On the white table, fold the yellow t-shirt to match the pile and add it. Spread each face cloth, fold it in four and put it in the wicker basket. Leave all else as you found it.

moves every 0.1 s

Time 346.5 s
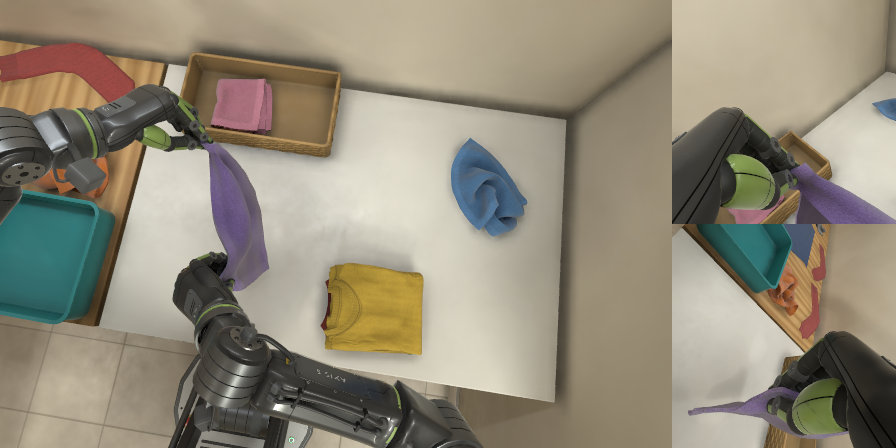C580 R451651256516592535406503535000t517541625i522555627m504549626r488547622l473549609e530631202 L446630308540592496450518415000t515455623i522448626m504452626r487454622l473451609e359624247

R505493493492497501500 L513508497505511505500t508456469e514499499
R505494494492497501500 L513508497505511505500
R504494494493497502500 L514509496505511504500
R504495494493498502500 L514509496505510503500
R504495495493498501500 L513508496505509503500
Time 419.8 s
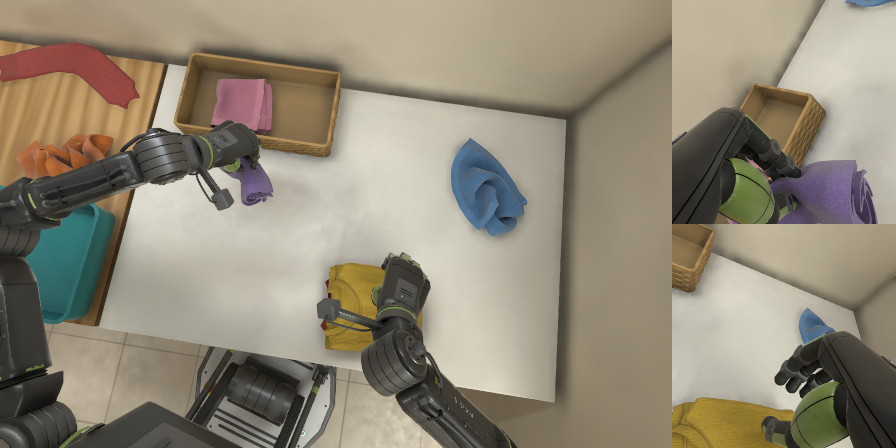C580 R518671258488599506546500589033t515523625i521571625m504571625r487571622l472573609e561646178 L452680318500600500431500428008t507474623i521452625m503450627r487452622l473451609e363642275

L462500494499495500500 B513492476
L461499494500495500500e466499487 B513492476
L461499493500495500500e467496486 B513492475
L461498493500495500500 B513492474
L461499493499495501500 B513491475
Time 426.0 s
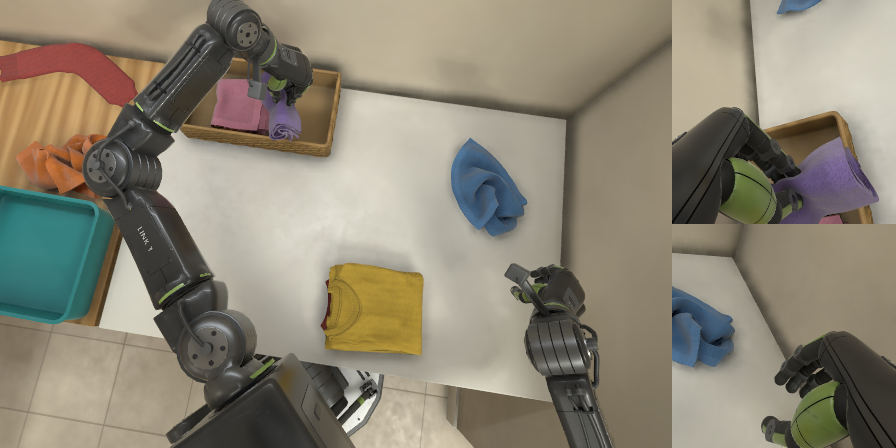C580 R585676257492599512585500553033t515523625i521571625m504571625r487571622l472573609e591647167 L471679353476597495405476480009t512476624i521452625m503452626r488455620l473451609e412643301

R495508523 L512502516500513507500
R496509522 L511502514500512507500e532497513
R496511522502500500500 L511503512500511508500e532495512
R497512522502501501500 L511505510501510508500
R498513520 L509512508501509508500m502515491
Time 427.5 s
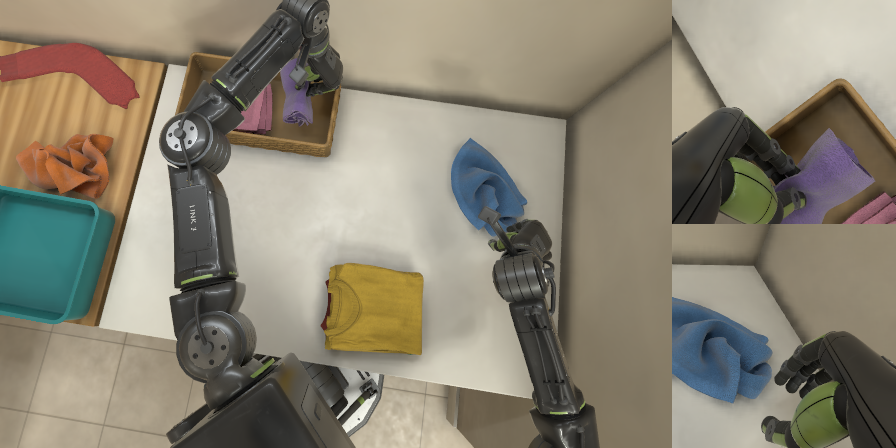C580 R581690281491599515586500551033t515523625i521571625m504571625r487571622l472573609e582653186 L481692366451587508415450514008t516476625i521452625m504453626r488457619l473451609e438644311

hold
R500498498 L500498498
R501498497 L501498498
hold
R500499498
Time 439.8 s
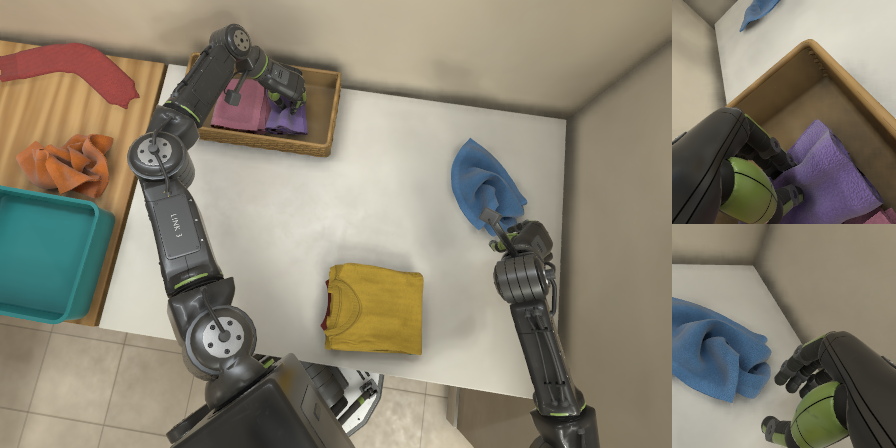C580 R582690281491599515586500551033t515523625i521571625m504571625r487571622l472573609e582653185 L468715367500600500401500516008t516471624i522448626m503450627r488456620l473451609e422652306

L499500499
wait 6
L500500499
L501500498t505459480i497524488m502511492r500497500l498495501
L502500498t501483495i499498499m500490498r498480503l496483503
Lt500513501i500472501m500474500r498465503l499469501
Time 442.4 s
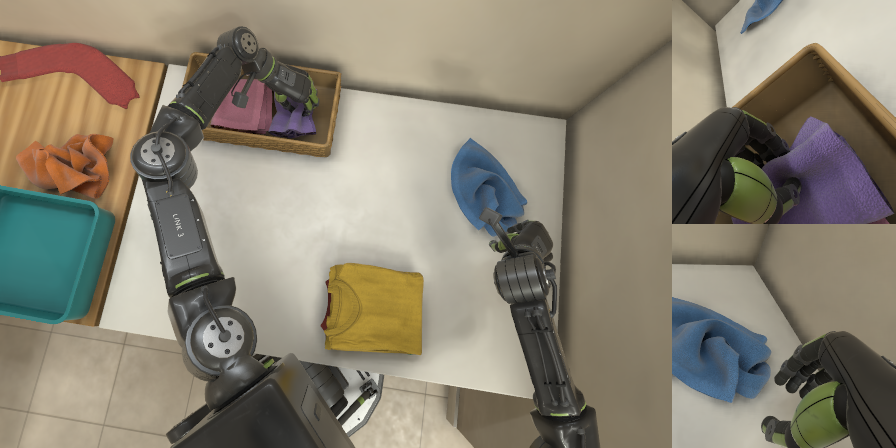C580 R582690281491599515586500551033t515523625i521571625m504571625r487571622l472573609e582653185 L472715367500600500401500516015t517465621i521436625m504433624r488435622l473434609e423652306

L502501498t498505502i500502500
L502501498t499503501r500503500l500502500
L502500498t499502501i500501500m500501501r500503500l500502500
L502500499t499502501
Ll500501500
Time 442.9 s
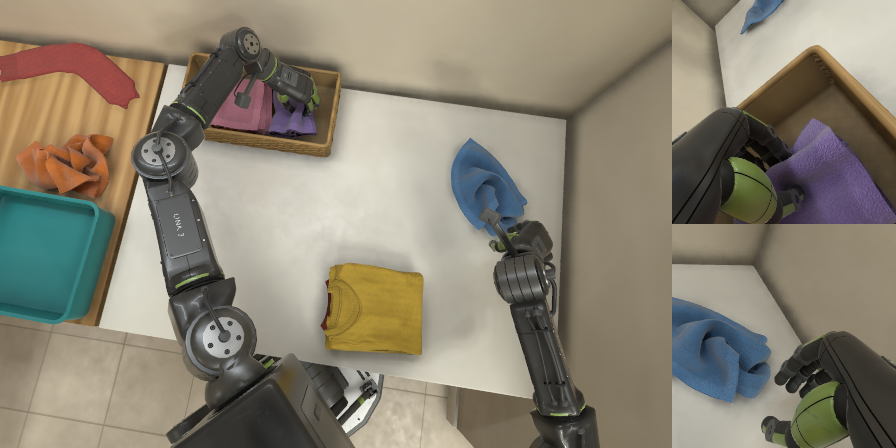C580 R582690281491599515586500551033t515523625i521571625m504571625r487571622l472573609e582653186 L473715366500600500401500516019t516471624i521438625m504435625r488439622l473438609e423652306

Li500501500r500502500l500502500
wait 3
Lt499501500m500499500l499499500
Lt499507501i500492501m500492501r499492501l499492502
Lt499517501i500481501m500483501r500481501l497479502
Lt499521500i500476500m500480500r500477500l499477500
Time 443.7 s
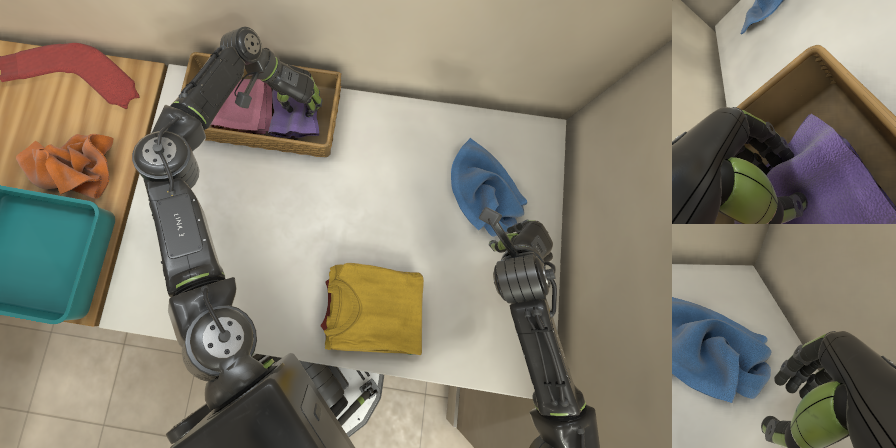C580 R582690281491599515586500551033t515523625i521571625m504571625r487571622l472573609e582653186 L473715367500600500401500516041t516481625i521426626m504424626r487428623l470424612e423652306

L500500498t499519499i500480499m500483499r501483499l500482498
Lt499514499i500486499m500488499r500488498l502490497
Lt500509499i500492499m500492499r500494499
hold
Lt500502500m500500501
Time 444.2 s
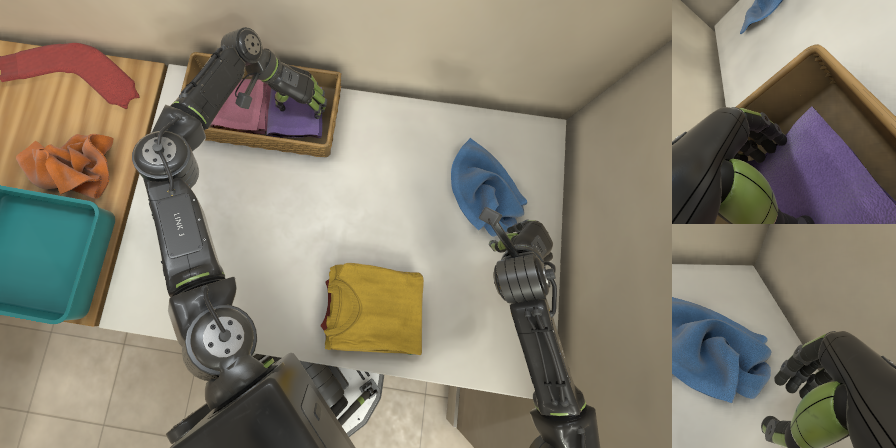C580 R582690281491599515586500551033t515523625i521571625m504571625r487571622l472573609e582653185 L473716366500600500401500516075t515498624i521408624m504408624r488412622l472410609e423652306

Lt500488501i500507501m500504501r500503500l500503500
Lt501473499i500515501m500508500
Lt503461494i500522500m500511499
Lt502471494i500518499m500511499r500505500l500505500
Lt501487497i500512498m500511499r500511500l500511500
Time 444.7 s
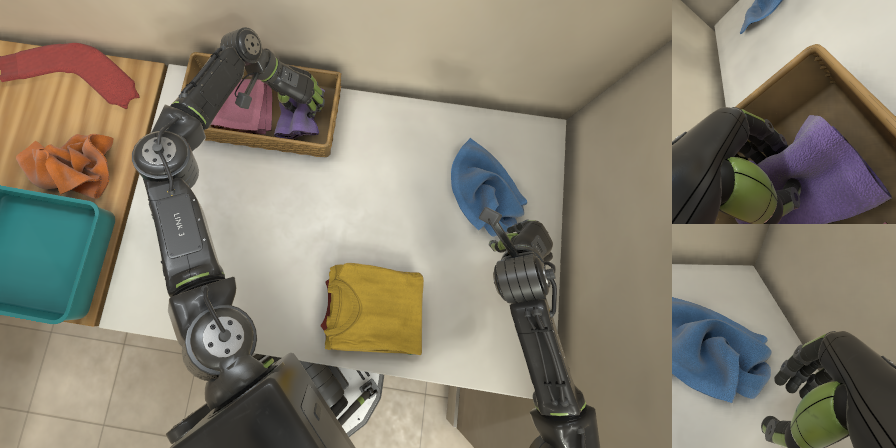C580 R582690281491599515586500551033t515523625i521571625m504571625r487571622l472573609e582653185 L473716367500600500401500516025t517464621i521427625m504421624r488418622l473417609e423652306

Lt499500501m500509500r500514500l500513500
L500499498t499503501i500505499r500512500l500511500
Lt499504501i500503500
Lt499504501r500504500l500504500
L499499499t499504501i500501500r500503500
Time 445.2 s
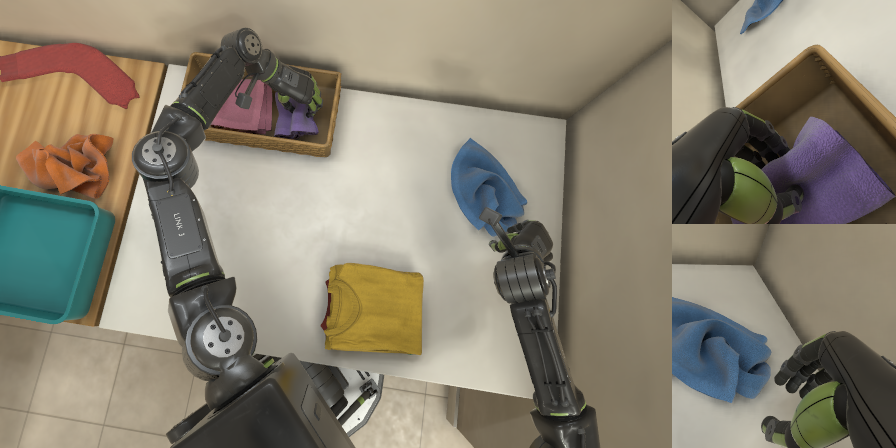C580 R582690281491599515586500551033t515523625i521571625m504571625r487571622l472573609e582653185 L473716366500600500401500516027t516471623i521430625m504428625r487431622l473430609e423652306

Lt499503501
Lt499503501
Li500500501m500500501
hold
Lr500501500l500501500
Li500501500m500501500r500502500l500502500
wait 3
Ll500499501
Lt499507501i500494500m500495500r500494500l500494502
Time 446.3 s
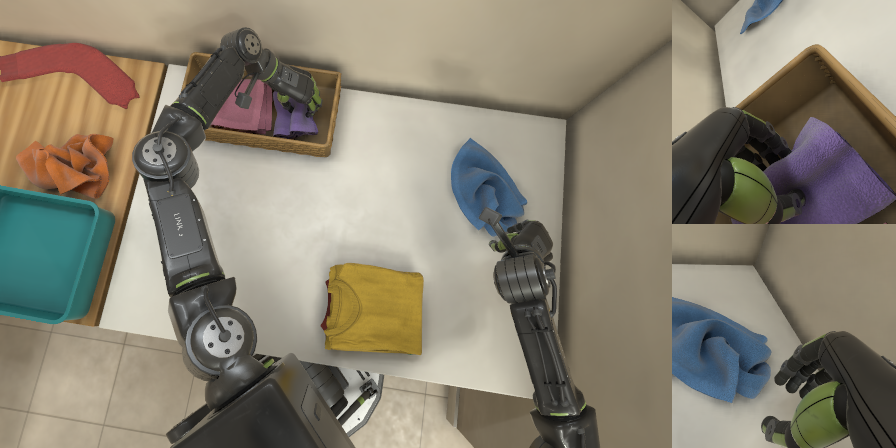C580 R582690281491599515586500551033t515523625i521571625m504571625r487571622l472573609e582653186 L473716366500600500401500516030t516474624i521430626m504428625r487433622l473432610e423652306

Lt499516501i500486500m500487500r500483500l500486501
Lt499519500i500483500m500484500l499480499
L500498498t500517500i500486500r500486499l500485498
L500498498t500512499i500492499r500491499
Lt500508499i500498500l501497499
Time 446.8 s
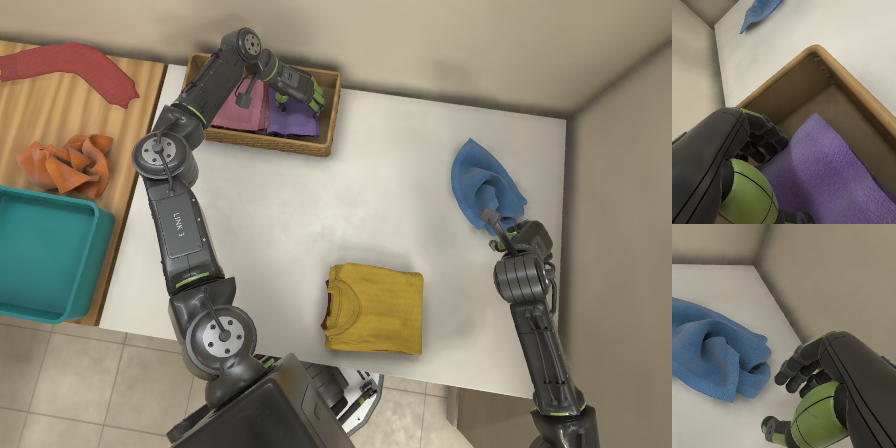C580 R582690281491599515586500551033t515523625i521571625m504571625r487571622l472573609e582653186 L473716366500600500401500516070t515496624i521411625m504412625r487412621l473411609e423652306

Lr500498500l500498500
Li500501500
hold
L499498499t501492501i500502500m500502500r500505500l500505501
Lt501484501i500506501m500504500r500506500l500505500
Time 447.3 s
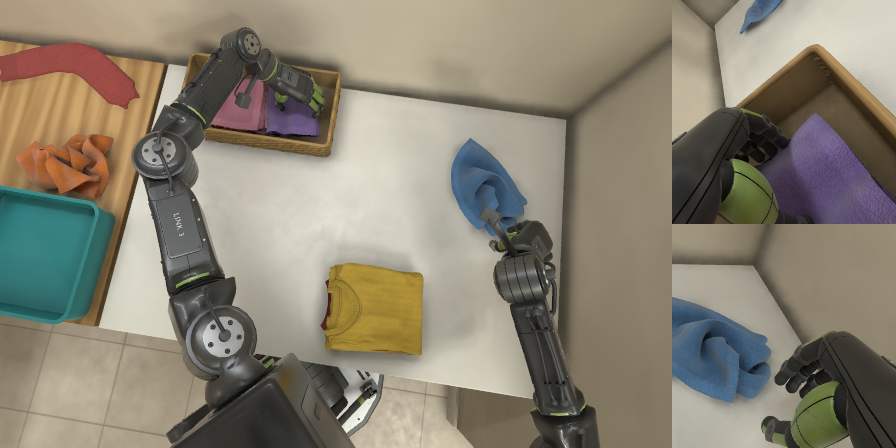C580 R582690281491599515586500551033t515523625i521571625m504571625r487571622l472573609e582653185 L473716367500600500401500516067t515495624i521413625m504413625r487414622l473414610e423652306

L500497499t501482500i500507500m500505499l500503500
Lt500489500m500504500r500504500l499501499
L500498498i500504499m500505500r500506500l499503498
L500498498i500504500m500506501r500508500l499504498
Lm500505500r500507500l499505498
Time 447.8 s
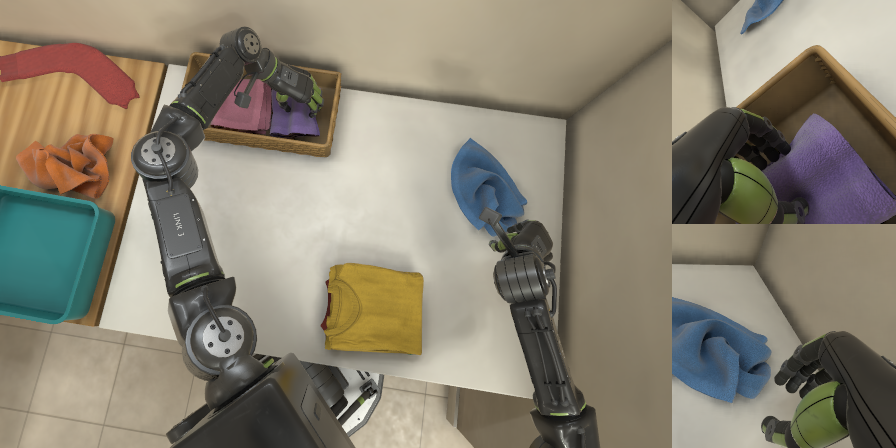C580 R582690281491599515586500551033t515523625i521571625m504571625r487571622l472573609e582653185 L473715367500600500401500516046t515482625i521421625m504421625r487423622l473423610e423652306

L499497499i500503500m500504500r500505500l499503499
Lm500503500r500504500l500503500
Li500502500r500503500l500503500
L500498498m500502500r500503500
Li500502500l500502500
Lm500502500r500502500l500502500
Lt500499500
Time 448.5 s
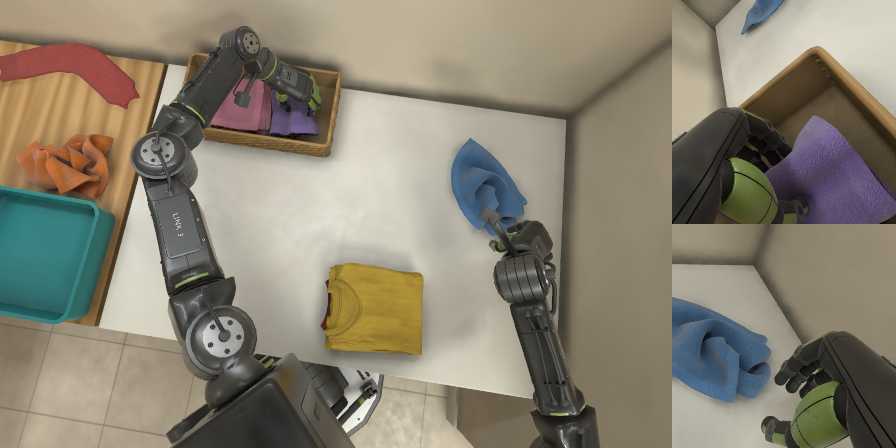C580 R582690281491599515586500551033t515523625i521571625m504571625r487571622l472573609e582653185 L473715367500600500401500516041t515482625i521425625m504426625r487430622l473428609e423652306

Li500501500
Lm500501500r500501500l500501500
Lt500498500i500501500
Li500501500m500501500r500502500l500501500
Lm500501500
Li500502500l500501500
Lm500501500
Li500501500
Lt500504500i500495500m500495500r500493501l499493501
L501498498t500512500i500487500m500487500r500485501l499483500
L502497498t500515500i500484500m500483500r500479500l500482499
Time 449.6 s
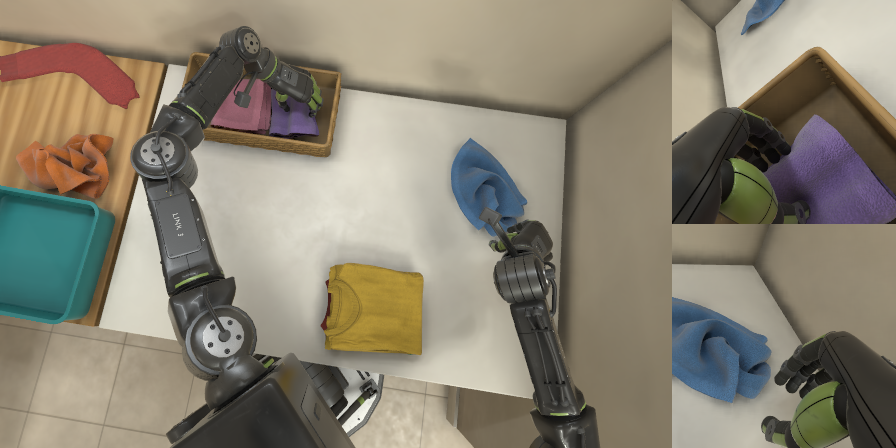C580 R582690281491599515586500551033t515523625i521571625m504571625r487571622l472573609e582653185 L473715366500600500401500516049t515485625i521421625m504422626r487425623l472422610e423652306

Lr500486499l500486498
L502498498r500492499
L502498498l500498499
Ll500499500
L501497498r500499500l500499500
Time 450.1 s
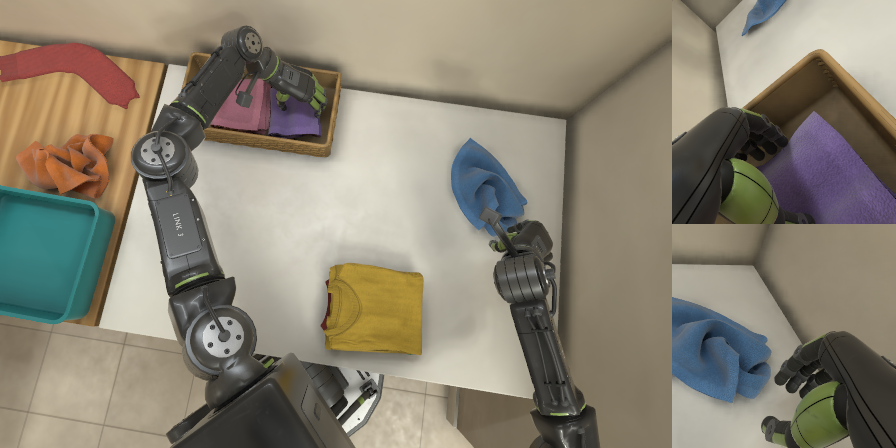C580 R582690281491599515586500551033t515523625i521571625m504571625r487571622l472573609e582653185 L474714366500600500401500516072t515496625i521410625m504410626r487410622l472408608e423652306

L502498498
L502498499
L502498498
L501497498
hold
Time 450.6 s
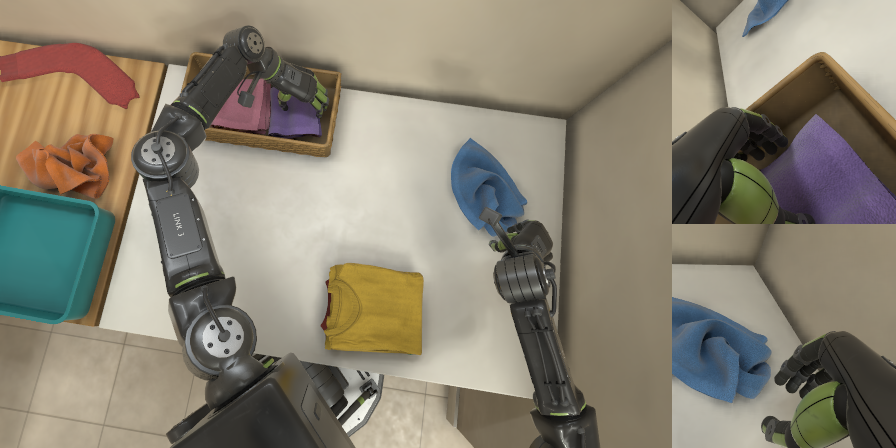C580 R582690281491599515586500551033t515523625i521571625m504571625r487571622l472573609e582653185 L475714366500600500401500516072t515496625i521410625m504410626r487409622l472408608e423652306

hold
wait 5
R500500499t500505500i500495500m500495500r500495500l500495500 L499494499
R499501500 L498489499
R499502501499499499500t500501500i500498500m500499500 L498484499
R499502502t501510498i500495499m500497499 L498480498
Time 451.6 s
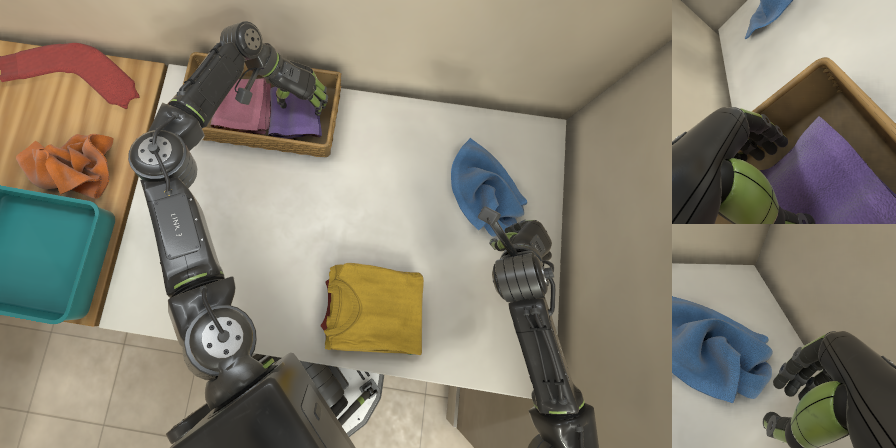C580 R581691282492599514586500551025t515527625i521567625m504567625r487566622l472568609e582653186 L474710366500600500401500516072t515496625i521410625m504410626r487409622l472408608e422651306

R499503503499499499500t500501500i501500500m500499500 L498476498
R498504503498500499500t500509498i500496499m500497499 L500471498
R498505504498500499500t499497501i500501501m500500501 L505465496500497500500
R498505504498499498500 L510462494500495500500
R497505505498499498500t500495501m500501500 L514465493500493500500
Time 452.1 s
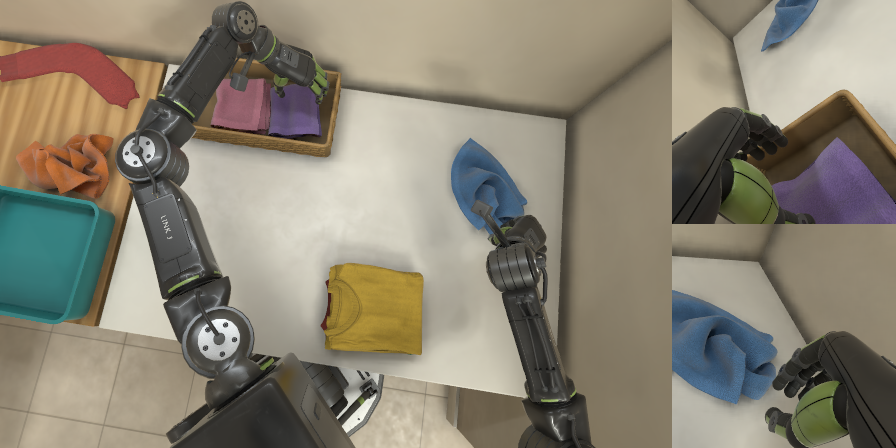C580 R581694284494599510585500552020t515531624i521565626m504565626r487566622l472568609e579653190 L476695365500600500401500513072t515496625i521410625m504410626r487409622l472408608e420647305

R498505505498499498500 L519471493500492500500
R498506505498499499500 L523480493500491500500
R498506506498499499500e492497511 L527487494500492500500
R498506506498499498500e492494511 L532491493500492500500
R499504506498499498500e492494510 L536492493501492499500
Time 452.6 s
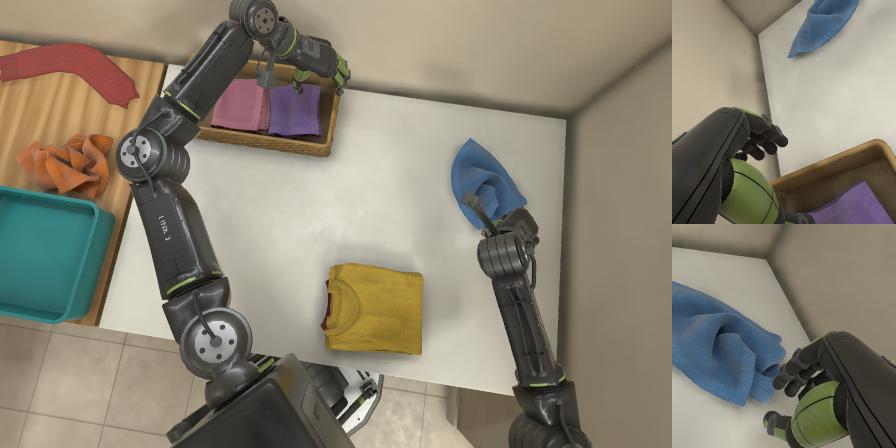C580 R580697288496600506584500554022t515528624i521566626m504566625r487566622l472568609e576652194 L489685363499600500400499497072t515496625i521410625m504410626r487409622l472408608e421646306

R499504506498500499500 L538493492501492499500
R498504506498500499500 L541494491500492500500
R498505505498499499500 L542494491500492500500
R498506505498499498500 L542496492500492500500
R498506505498499498500 L542497492501492500500e525499507
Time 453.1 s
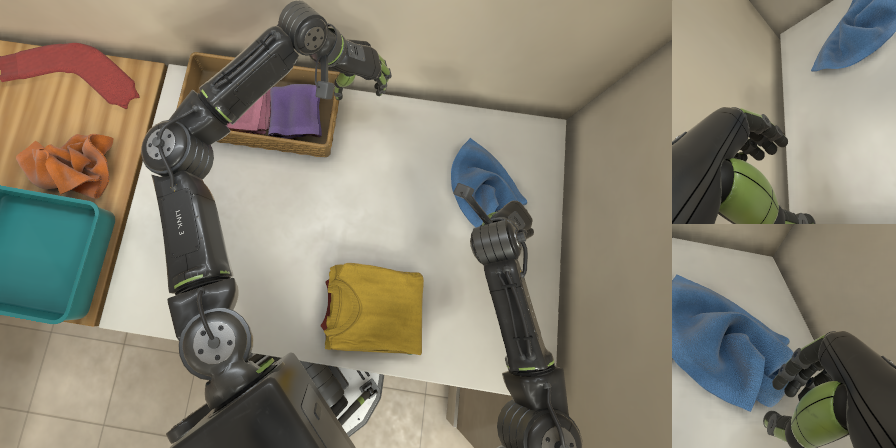C580 R579701291499600502584500555022t515528624i521566626m504566625r487566622l472568609e571652199 L511683359500600500402500482072t515496625i521410625m504410626r487409622l472408608e431648309

R498505505 L541497492501492500500
R498505505499499499500 L538497492500493499500
R498506504498499498500 L537500492500493499500
R498507504498499498500 L537502493500493499500
R498507504498499499500 L537503493500494499500
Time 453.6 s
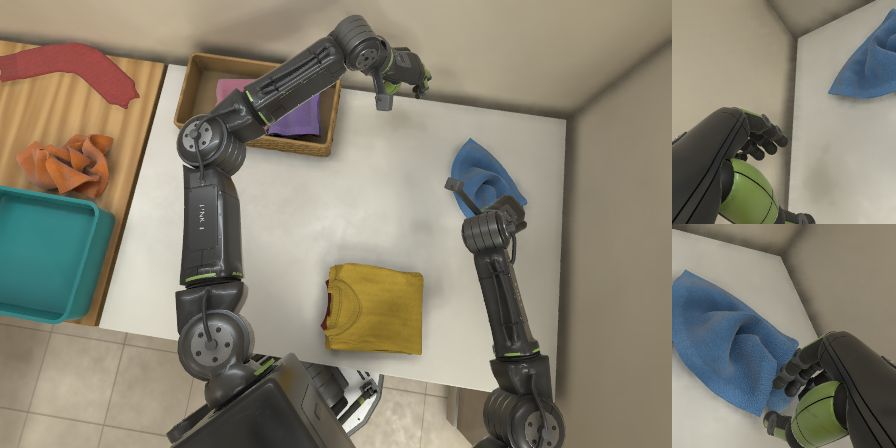C580 R578705294501600498583500556022t515528624i521566626m504566625r487566622l472568609e566653203 L532683356500600499405500469072t515496625i521410625m504410626r487409622l472408608e445648312

R499507504498499499500 L536504494500494499500
R499506504 L536505493500494499500
R498506503499499499500 L535506493500494499500
R498506502499499498500 L535507494501494498500
R498506502499499498500 L532507494501495498500
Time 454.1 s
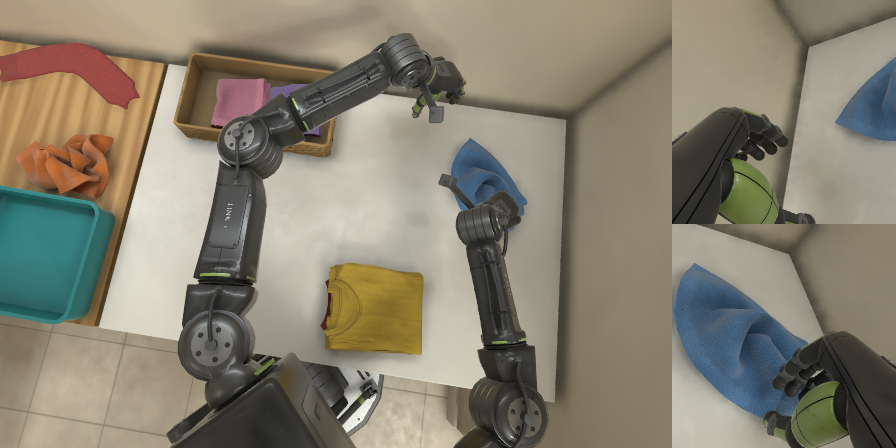C580 R578709297503600495582500557022t515528624i521566626m504566625r487566622l472568609e562655207 L552687353502600499409501458072t515496625i521410625m504410626r487409622l472408608e461649312

R499506502499500499500 L528507494500496498500e524501496
R499505502499500499500 L523506495500497499500
R499503501499499499500 L519505496500497499500
R499501500 L514504497
R499501499 L509503497500498499500
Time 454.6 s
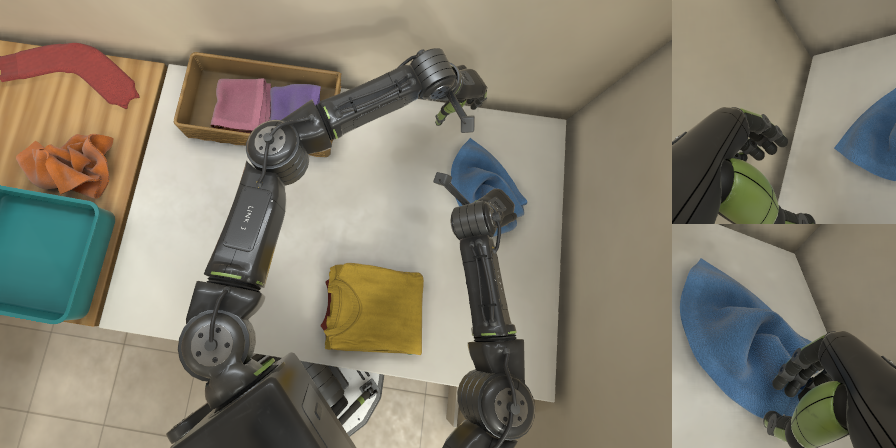C580 R578712299505600493581500558022t515528624i521565626m504566625r487566622l472568609e558656209 L564691352504600498412503453072t515496625i521410625m504410626r487409622l472408608e472650310

L505501498
hold
hold
hold
R500502498
R501508498
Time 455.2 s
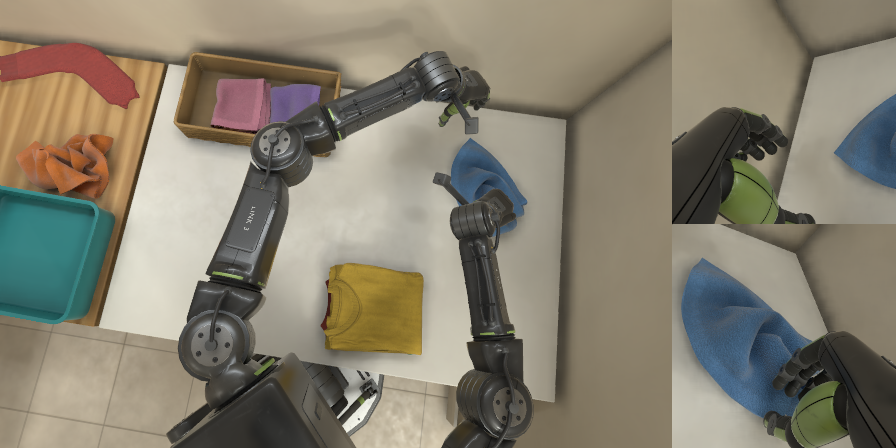C580 R577712299505600493581500558022t515528624i521566626m504566625r487566622l472568609e557656209 L565691352505600498412503452072t515496625i521410625m504410626r487409622l472408608e473650309

R501512499
R500513499
R500513498
R500513498
R500510498
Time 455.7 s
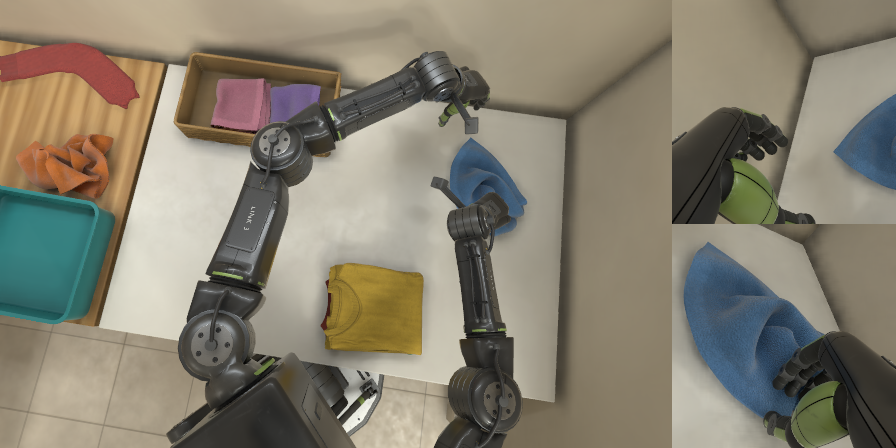C580 R578720299505600493581500558022t515528624i521566626m504566625r487566622l472568609e555660210 L565691352505600498412503452072t515496625i521410625m504410626r487409622l472408608e473650309

R500506498
hold
Ri500501500m499500501
R499502497
R499502497
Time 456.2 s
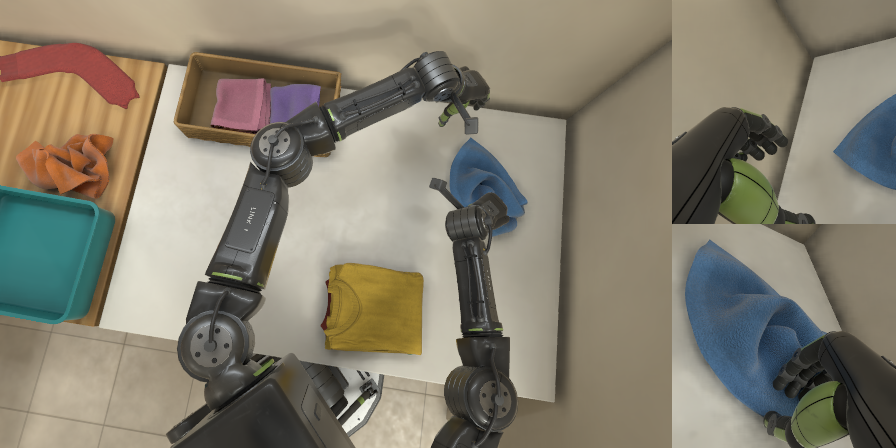C580 R578721299506600494581499558022t515528624i521565625m504565625r487566622l472568609e554661210 L565691352505600498412503452072t515496625i521410625m504410626r487409622l472408608e473651309

Rm500501501 L500498498
hold
Ri501501500
hold
R499501497
hold
Rm500501500
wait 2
Rt500505500i500497500m500495500r500494500l500495500
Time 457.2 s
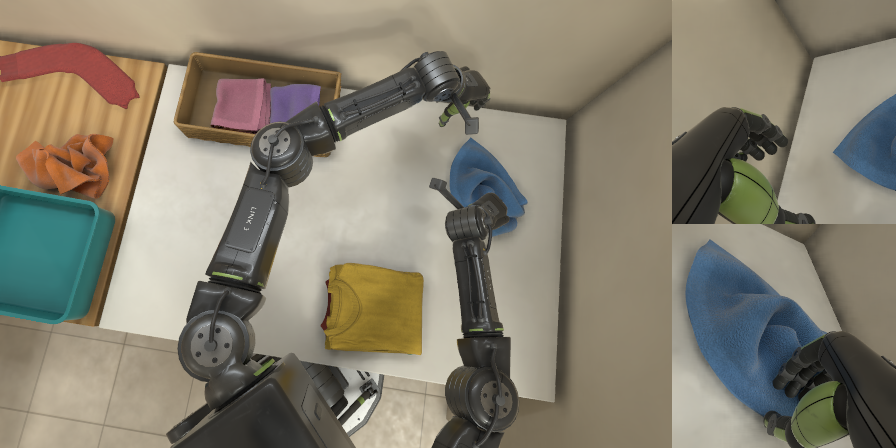C580 R578721299506600494581499558022t515529624i521565625m504565625r487566622l472568609e555661210 L565691352505600498412503452072t515496625i521410625m504410626r487409622l472408608e473650309

hold
R500502498t500505500i500496500m500495500r500494500l500495500
Rt500505500i500496500m500495500r500494500l500495500
Rm500495500r500494500l500495500
Rt500505500i500496500m500495500r500494500l500495500
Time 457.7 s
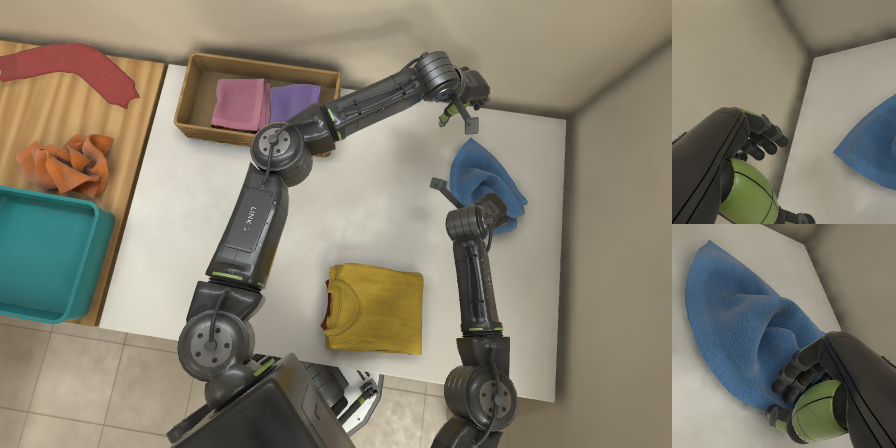C580 R578721299506600494581499558009t515536625i521560625m504557625r487556622l472559609e554661211 L565691352505600498412503452072t515496625i521410625m504410626r487409622l472408608e473650309

Rt500505500i500496500m500495500r500494499l500495500
Rt500505500i500496500m500495500r500494499l500495500
Rt500506500i500495500m500495500r500494500l501495500
R499502497t500507500i500494500m500494500l501494500
R499502497i500493499m500493499
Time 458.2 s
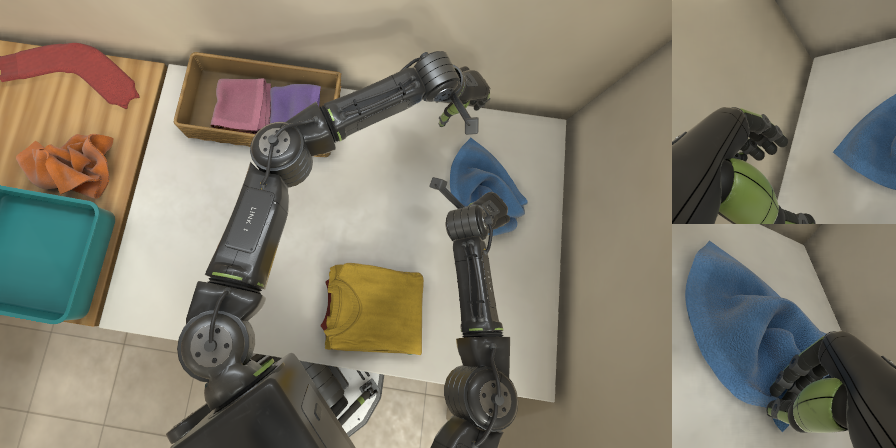C580 R578721299506600494581499558000t516539626i521557626m504552627r487548622l472552609e554661211 L565691352505600498412503452072t515496625i521410625m504410626r487409622l472408608e473650309

R499502497t500513495i500492497m501495497
Rt503535485i498480492m501488494
R499502497t506551470i497472486m502484491
Rt508554465i499469484m502483490
Rm504485491
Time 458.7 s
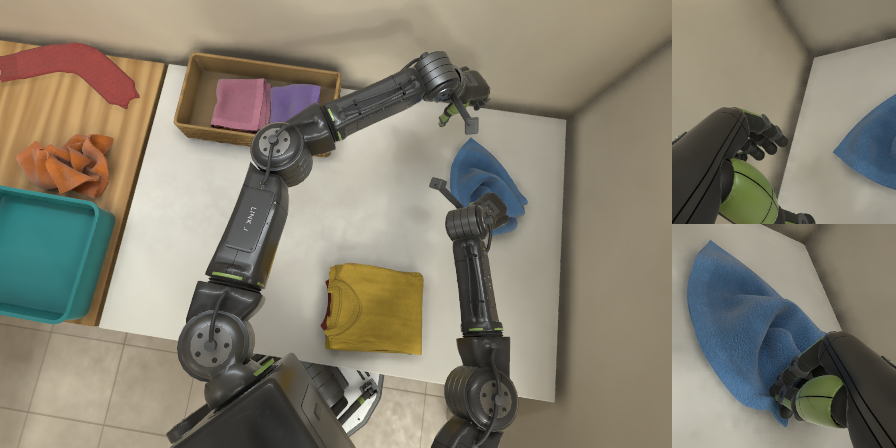C580 R578721299506600493581499558000t514556621i522556626m505539620r487547622l473549609e554661210 L565691352505600498412503452072t515496625i521410625m504410626r487409622l472408608e473650309

R500501497t508540471
Rt509535474i496472485m501494497
Rt509532476
R499501497
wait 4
R499502498
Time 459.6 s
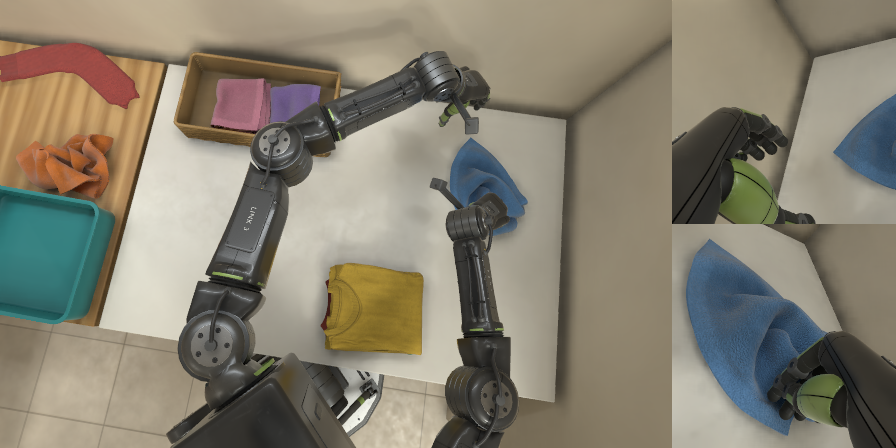C580 R578721299505600494581499558000t513562619i522551625m505540621r487547622l473549609e554661210 L565691352505600498412503452072t515496625i521410625m504410626r487409622l472408608e473650309

hold
hold
hold
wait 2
R499497497
R499492498500500500500
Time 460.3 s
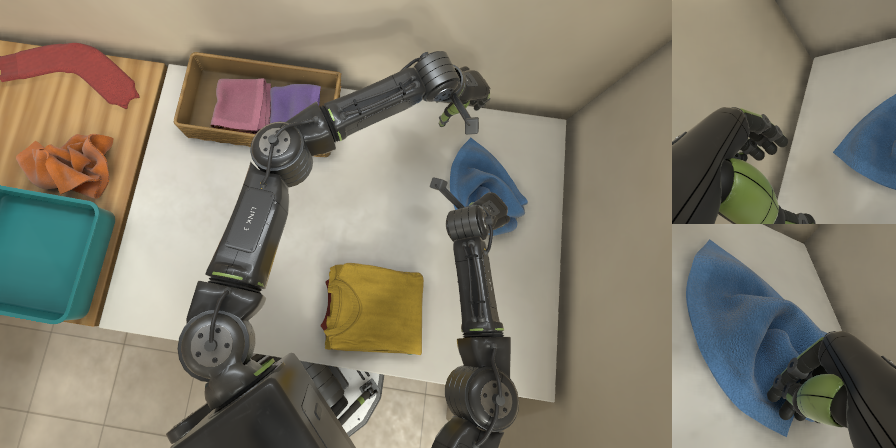C580 R578721299505600493581500558000t513562619i522550625m505540621r487547622l473549609e554661210 L565691352505600498412503452072t515496625i521410625m504410626r487409622l472408608e473650309

R499489498500500499500
R499488498
R500491498501500499500
hold
hold
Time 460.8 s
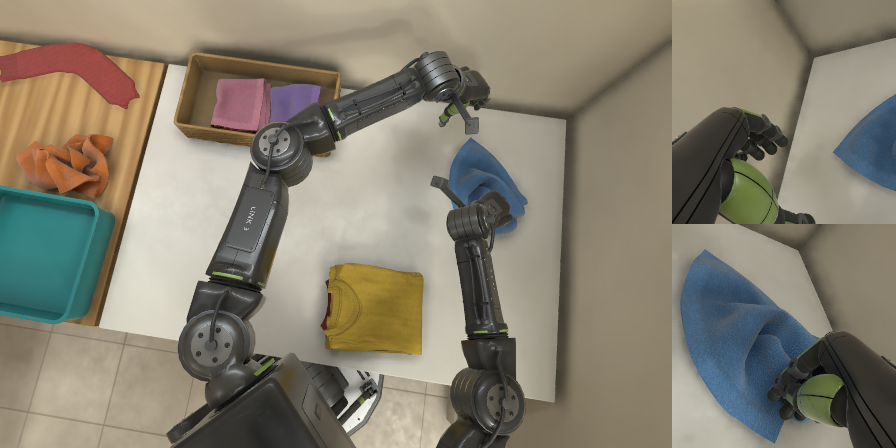C580 R578717299507600494581498558000t513562619i522550625m505540621r487547622l473549609e556659210 L565691352505600498412503452072t515496625i521410625m504410626r487409622l472408608e473650309

R499499499
Rt502482506i499501501m499511505r500504500l500504500
hold
Ri499499500m499510504
Rt501490503i499495498m499509503
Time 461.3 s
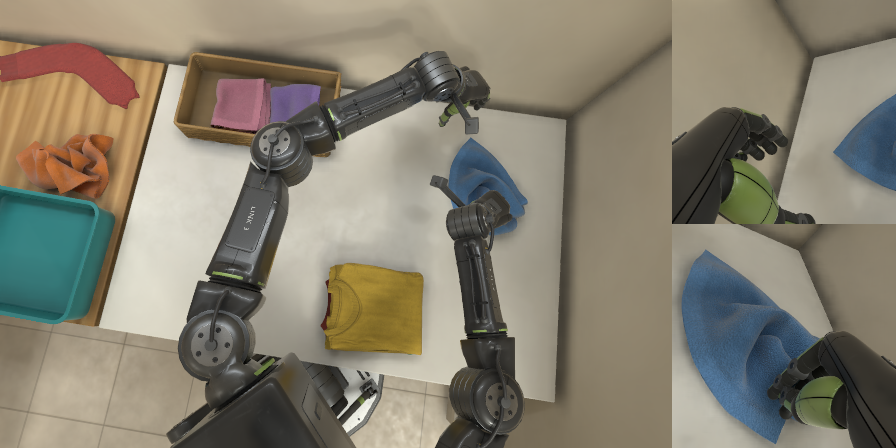C580 R578717299507600494581498558000t514557620i522553626m505540621r487551622l473553609e556659210 L565691352505600498412503452072t515496625i521410625m504410626r487409622l472408608e473650309

Rt501492502
Rt500494501i500494498
Ri500495499m498509504
Rt499489503i500498500m498511504
Ri500499500
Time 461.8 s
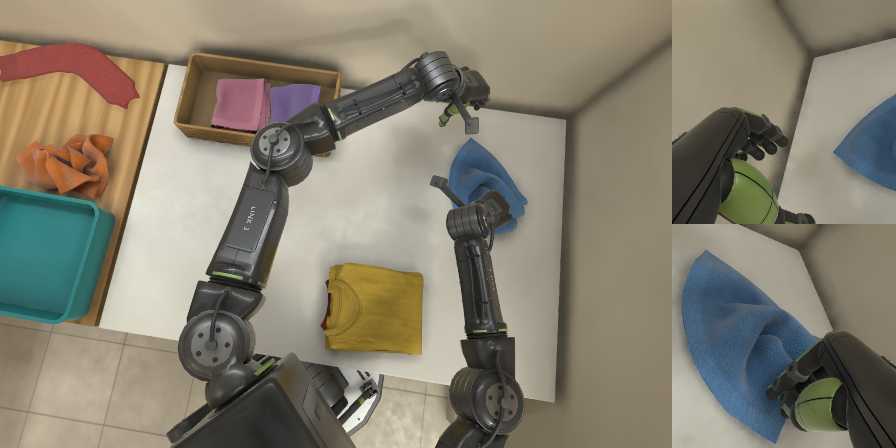C580 R578717299507600494581498558000t514556618i524552626m505541619r487551622l473553609e556659210 L565691352505600498412503452072t515496625i521410625m504410626r487409622l472408608e473650309

Rt498489503i500499500
Rt498489503i501500500m497510505r500501500
R498498497501500499500t497483504i501505501m497515506r500505500l499505500
R497498497501500498500t497476504i501511503m496520507r500509500l499509500
R497498498501499497500t496474504i502515503m496521506r501509499l500512500
R498498498501499497500t496474504i502516503m496521507r500509500l501508500
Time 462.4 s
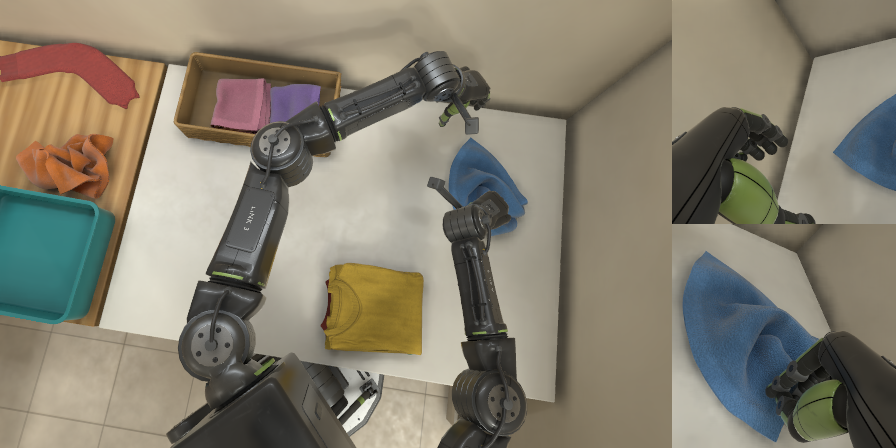C580 R578717299509599495581496558000t515551617i525554627m504544617r487557622l472560609e557659209 L566691352505600498412503452072t515496625i521410625m504410626r487409622l472408608e473650309

R498498498502500497500t497485502i499509500m498514503r500506500l501505500
R497499498502500497500t500496501i499506500l500502500
R497499498501499497500t501500502i499504500m500503501
R498498498501499498500t502500502i499505500m501500501
R499498498t502501501i499505499
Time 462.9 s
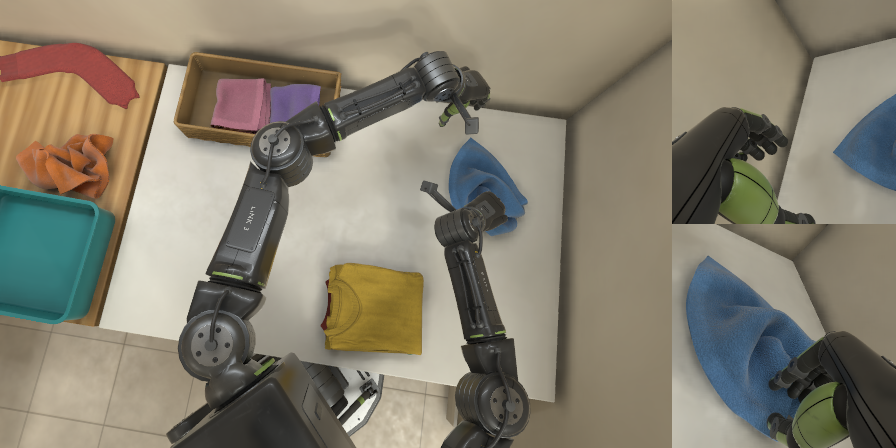C580 R577717299514599498580490559022t512528623i523564629m501566625r487565622l473567609e558660208 L565691352505600498412503452072t515496625i521410625m504410626r487409622l472408608e473650309

Ri499504499
Rm502500500
Ri499498498m502500500
Rt501500501
Rt501501501i499498498m501499500
Rt501501501
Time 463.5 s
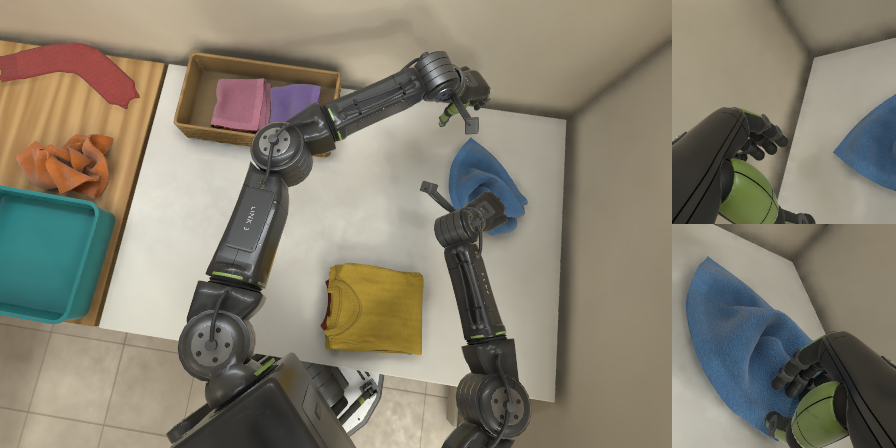C580 R577717299514599498580490559021t514529624i522564626m504565625r487565622l473567609e559660208 L565691352505600498412503452072t515496625i521410625m504410626r487409622l472408608e473650309

hold
hold
R499500498
R499504498
R499509497
R499510497
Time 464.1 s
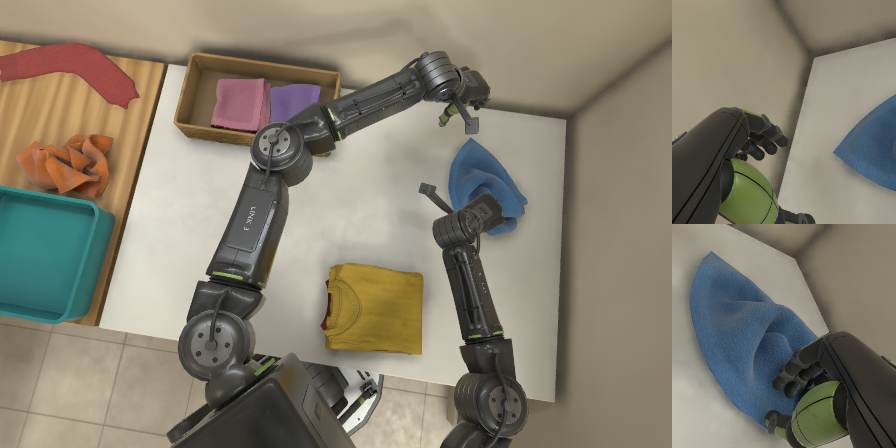C580 R576719299514599498580490559020t515530624i521564625m504564625r487565622l472567609e558661208 L565691352505600498412503452072t515496625i521410625m504410626r487409622l472408608e473650309

R500508498
R500505498
R500504498
hold
Rt501499500
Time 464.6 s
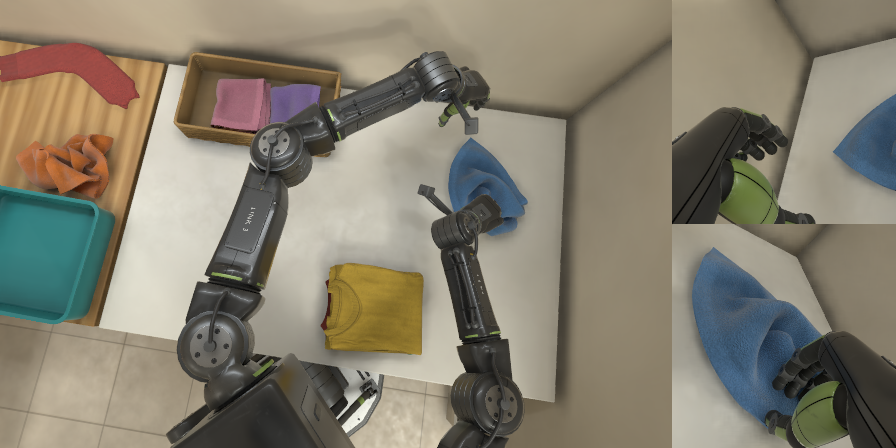C580 R576721299514599498580489559020t514530624i521564625m504564625r487565622l472567609e557663208 L565691352505600498412503452072t515496625i521410625m504410626r487409622l472408608e473650309

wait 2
Rt502500500i499500500
hold
Rt502500501
Rm500501501
R500503498t502502500i500499500m500499500r500494500l500495500
Rt502507498i500496499m500498499l500494500
R500503498t501509498i500495499m500497499r500495500
Rt501505499i500497500m500498500
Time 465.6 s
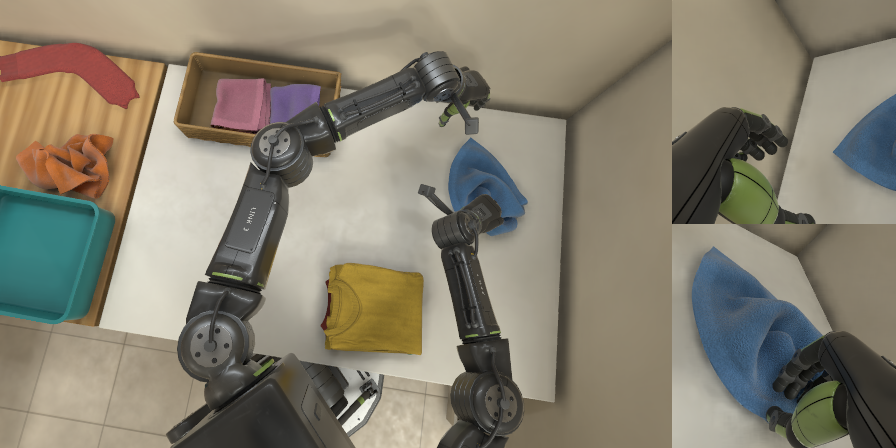C580 R577721299514599498580490559012t515535623i520562625m504562624r487559622l472561609e557663208 L565691352505600498412503452072t515496625i521410625m504410626r487409622l472408608e473650309

Rt500499500i501499500
Rr500499500l500499500
Rt501506499i500495499m500498500r500498500
R499502498t503522492i499487496m500493498l500499500
R500503498t505536480i499479491m500489495
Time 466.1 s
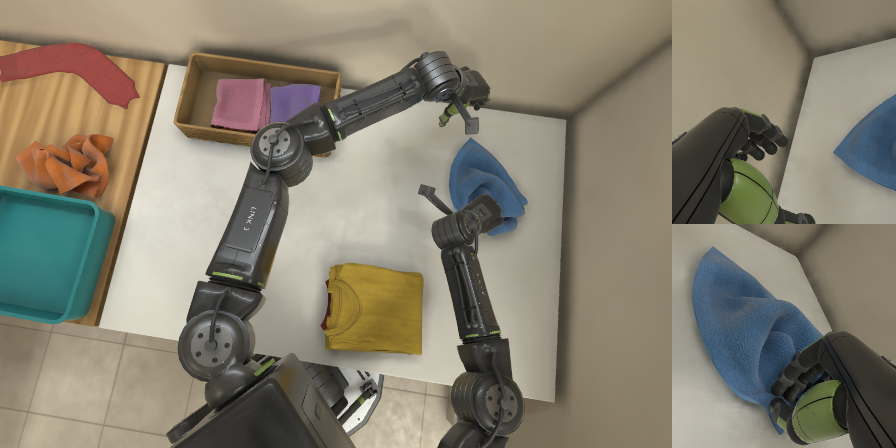C580 R577721299515599498580489559000t516542621i521557624m504559624r487557622l472560609e557663208 L565691352505600498412503452072t515496625i521410625m504410626r487409622l472408608e473650309

Rt506536476i499478489m501487494r500498500l500498500
R500502498m501489495l500497500
R500502499t505533478
R501503499t505534478i498477489m500489496r500498500l500498500
R501503499i498476489
